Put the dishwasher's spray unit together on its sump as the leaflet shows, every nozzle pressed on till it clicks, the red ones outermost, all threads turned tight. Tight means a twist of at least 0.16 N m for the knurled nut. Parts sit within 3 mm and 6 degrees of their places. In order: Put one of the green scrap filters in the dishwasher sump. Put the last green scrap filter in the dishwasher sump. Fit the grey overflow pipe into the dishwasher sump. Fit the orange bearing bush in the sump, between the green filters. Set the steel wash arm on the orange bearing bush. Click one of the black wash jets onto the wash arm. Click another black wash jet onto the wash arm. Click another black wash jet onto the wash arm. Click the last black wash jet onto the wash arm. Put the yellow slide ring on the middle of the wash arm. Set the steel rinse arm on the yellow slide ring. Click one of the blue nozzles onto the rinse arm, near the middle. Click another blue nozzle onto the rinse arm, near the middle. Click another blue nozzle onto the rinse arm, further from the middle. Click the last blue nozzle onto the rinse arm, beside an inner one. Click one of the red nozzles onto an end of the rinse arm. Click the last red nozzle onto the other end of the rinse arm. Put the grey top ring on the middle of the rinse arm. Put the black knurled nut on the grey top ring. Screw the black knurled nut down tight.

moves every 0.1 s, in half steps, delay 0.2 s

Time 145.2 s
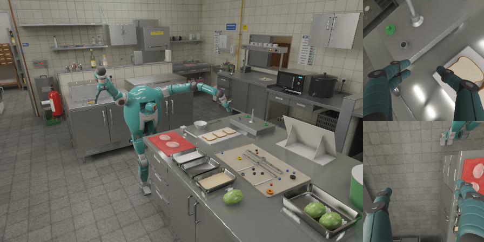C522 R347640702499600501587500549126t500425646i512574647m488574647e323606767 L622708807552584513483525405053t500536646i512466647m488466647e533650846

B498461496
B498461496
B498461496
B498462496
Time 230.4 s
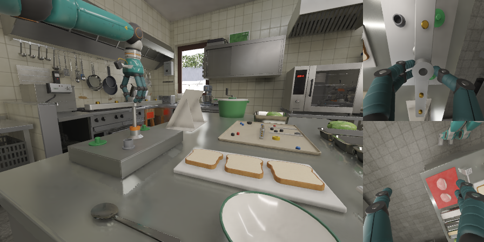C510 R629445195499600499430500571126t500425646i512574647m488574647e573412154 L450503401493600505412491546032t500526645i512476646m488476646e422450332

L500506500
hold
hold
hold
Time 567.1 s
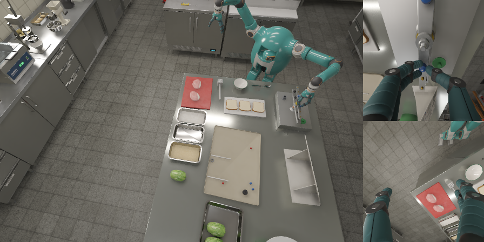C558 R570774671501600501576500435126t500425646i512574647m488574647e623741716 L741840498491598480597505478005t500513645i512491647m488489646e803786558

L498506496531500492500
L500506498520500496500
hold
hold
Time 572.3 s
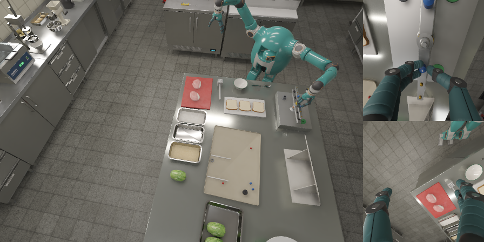C558 R570774671501600501576500435126t500425646i512574647m488574647e623741716 L741842497494600496599505485008t500515645i512492646m488488647e796791553

Lt500505500i500490500m500493500
hold
hold
hold
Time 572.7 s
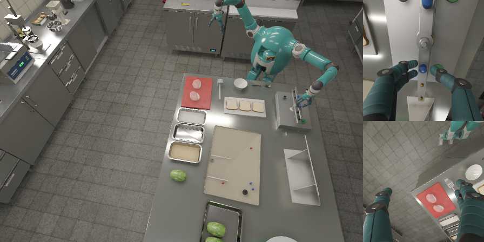C558 R570774671501600501576500435126t500425646i512574647m488574647e623741716 L741842497494600496599505485026t500523646i512479646m488480647e796791553

hold
L500492500
L500478500
L500462500
L500452502
L500454502
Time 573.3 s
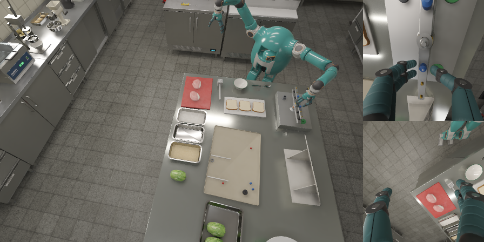C558 R570774671501600501576500435126t500425646i512574647m488574647e623741716 L741840497494600496599505485027t500523646i512478646m488478647e796791553

L500462500
L500480500
L500494500
hold
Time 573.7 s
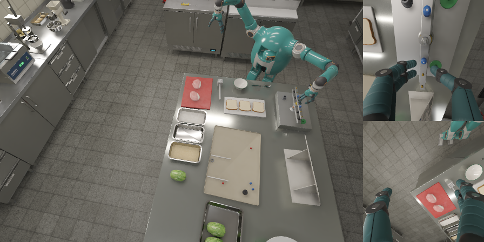C558 R570774671501600501576500435126t500425646i512574647m488574647e623741716 L741830498494600496599505485027t500523646i512478646m488478647e795788553

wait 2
B501498500
B501497500
B502495500
B503493500
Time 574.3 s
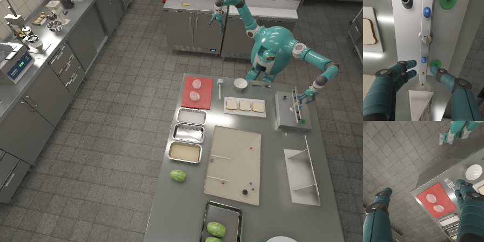C558 R570774671501600501576500435126t500425646i512574647m488574647e623741716 L741829498494600496599505485027t500523646i512478646m488478647e794788553

B504491500
B504490500
B505489500
B506487500
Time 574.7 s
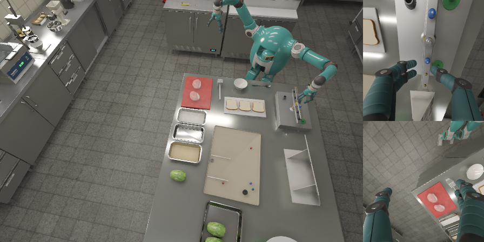C558 R567774672501600501576500435126t500425646i512574647m488574647e620741717 L738829499494600496599505485027t500523646i512478646m488478647e791788554

B506485500
B507484500
B507482501
B508480501
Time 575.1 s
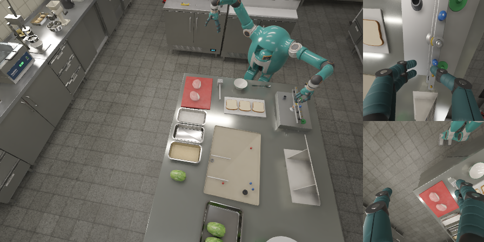C558 R561774674501600501576500435126t500425646i512574647m488574647e614741719 L733829500494600496599505485027t500523646i512478646m488478647e785788555

B509479500
B510478500
B510476500
B511475500
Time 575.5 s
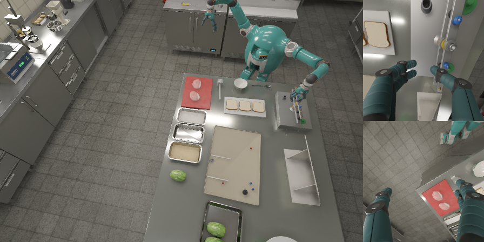C558 R553774677501600501576500435126t500425646i512574647m488574647e606741722 L724829503494600496599505485027t500523646i512478646m488478647e777788558

B511474500
B512472500
B512471501
B513470501
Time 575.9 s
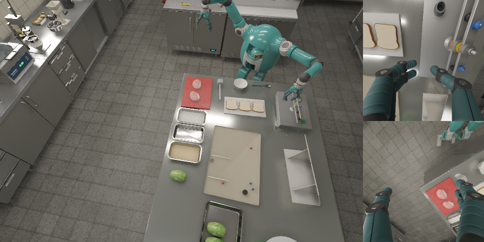C558 R542774680501600501576500435126t500425646i512574647m488574647e594741725 L713829507494600496599505485027t500523646i512478646m488478647e766788562

B513469500
B514468500
B514466500
B514465500
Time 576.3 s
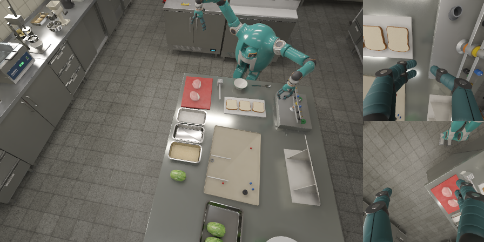C558 R528774684501600501576500435126t500425646i512574647m488574647e581741729 L700829511494600496599505485027t500523646i512478646m488478647e753788566

B515465500
B516464501
B516463501
B516462501
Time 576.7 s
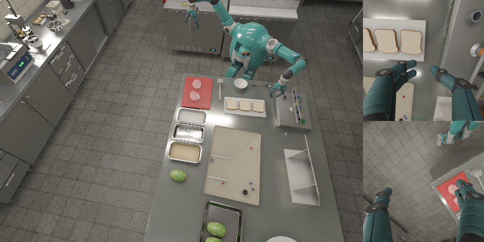C558 R513774689501600501576500435126t500425646i512574647m488574647e565741734 L684829516494600496599505485027t500523646i512478646m488478647e737788571

B516462500
B516461500
B517460500
B517460501
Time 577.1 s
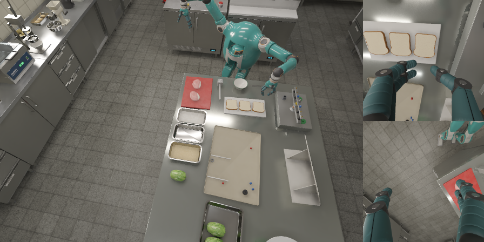C558 R496774694501600501576500435126t500425646i512574647m488574647e548741739 L668829521494600496599505486027t500523646i512478646m488478647e721788576

B517460501
B517459500
B518459500
B518459500
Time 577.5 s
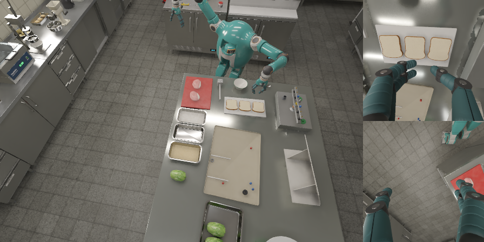C558 R478774699501600501576500435126t500425646i512574647m488574647e530741745 L650829527495600496599505486027t500523646i512478646m488478647e703788582

B518459501
B517458501
B517459500
B517459500
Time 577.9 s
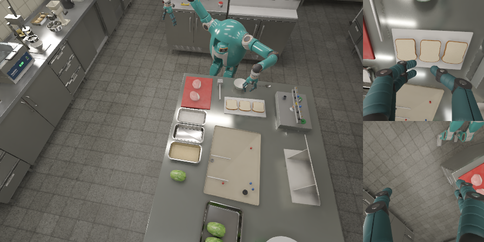C558 R459774705501600501576500435126t500425646i512574647m488574647e512741750 L631829532495600496599505486027t500523646i512478646m488478647e684788588

B518459500
B518459501
B517459501
B517460500
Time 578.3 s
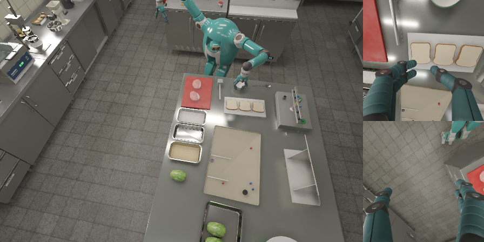C558 R441774711501600501576500435126t500425646i512574647m488574647e493741756 L613829538494600496599505486027t500523646i512478646m488478647e666788594

B517460500
B517461500
B516461501
B516462501
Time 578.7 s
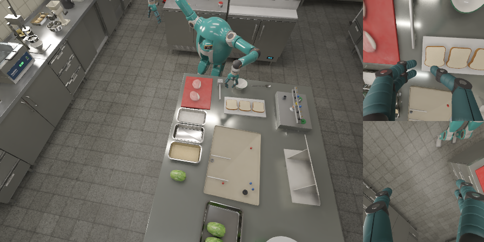C558 R422774716501600501576500435126t500425646i512574647m488574647e475741762 L595829544494600496599505486027t500523646i512478646m488478647e648788599

B516463500
B516464500
B515464500
B514465501
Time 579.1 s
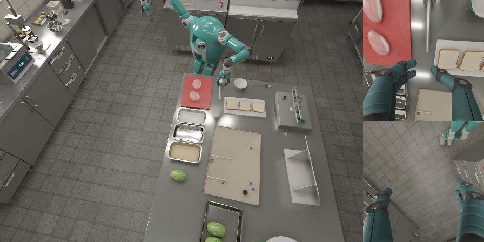C558 R405774721501600501577500436126t500425646i512574647m488574647e457741767 L578829549495600496599505486027t500523646i512478646m488478647e631788605

B514466500
B514467500
B514468500
B513469501
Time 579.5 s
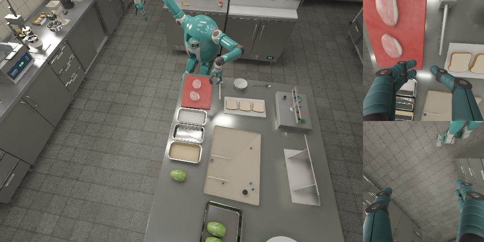C558 R389774726501600501577500436126t500425646i512574647m488574647e442741771 L562829554495600496599505486027t500523646i512478646m488478647e615788610

B513470501
B512472500
B511473500
B511474500
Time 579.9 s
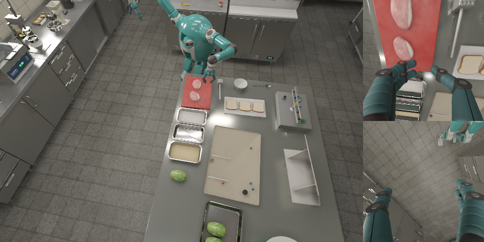C558 R375774730501600501577500436126t500425646i512574647m488574647e427741775 L549829558495600496599505486027t500523646i512478646m488478647e601788614

B511475500
B510477500
B509479501
B508480501
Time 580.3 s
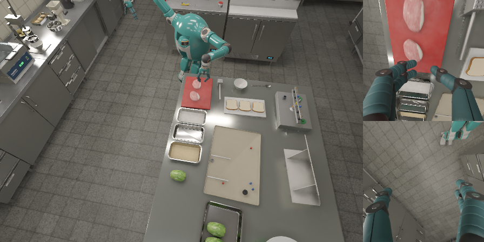C558 R363774733501600501577500436126t500425646i512574647m488574647e416741779 L537829562495600496599505486027t500523646i512478646m488478647e589788618

B508481500
B508483500
B507484500
B506486500
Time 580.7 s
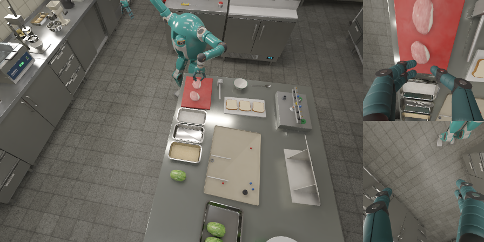C558 R354774736501600501577500436126t500425646i512574647m488574647e406741782 L528829565494600496599505487027t500523646i512478646m488478647e580788620

B505488500
B504489500
B504491500
B503493500
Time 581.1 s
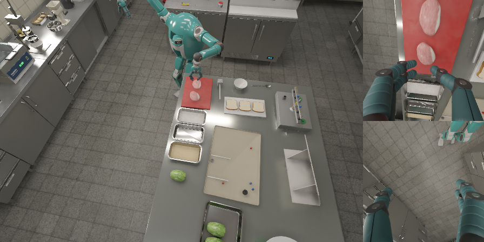C558 R347774738501600501577500436126t500425646i512574647m488574647e400741784 L521829567495600496599505487027t500523646i512478646m488478647e574788622

B502494500
B502495500
hold
hold
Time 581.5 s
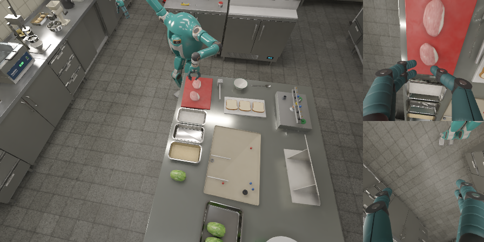C558 R344774739501600501577500436126t500425646i512574647m488574647e396741785 L518829568495600496599505487027t500523646i512478646m488478647e570788623

B502500501
B506499502
B509499504
B513499505
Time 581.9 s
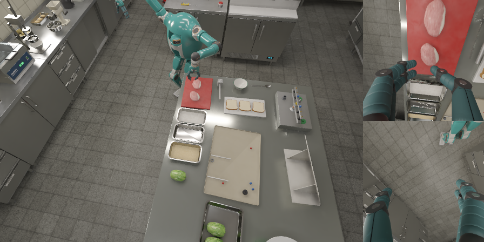C558 R343774739501600501577500436126t500425646i512574647m488574647e396741785 L517829568495600496599505487027t500523646i512478646m488478647e569788623

B517498507
B520498508
B523498509
B526498510
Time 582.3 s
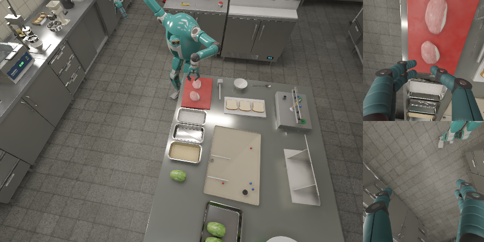C558 R340774733501600501578500437126t500425646i512574647m488574647e391741779 L516829564495600496599505488027t500523646i512478646m488478647e567788621

B530497512
B533497513
B536497514
B539496516
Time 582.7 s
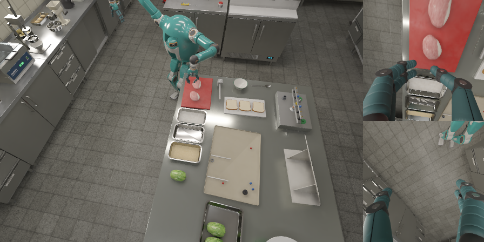C558 R333774722501600501579500439126t500425646i512574647m488574647e382741768 L514829558495600496599505491027t500523646i512478646m488478647e563788615

B542496517
B546496518
B549496519
B551496520
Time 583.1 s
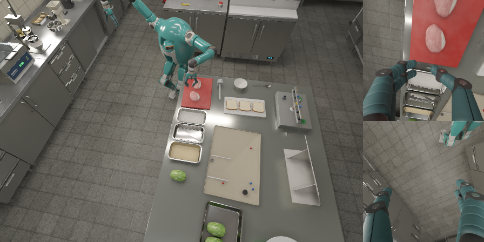C558 R321774701500600501582500443126t500425646i512574647m488574647e369741751 L510829547495600495600505496027t500523646i512478646m488478647e557788607

B553496521
B556495523
B558495524
B561495524
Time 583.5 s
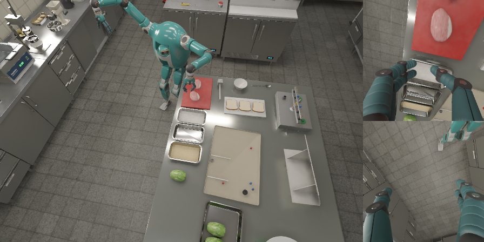C558 R309774674500600501586500448126t500425646i512574647m488574647e353741728 L507829532495600495600505502027t500523646i512478646m488478647e550788595

B563495524
B565495526
B566495527
B568494527
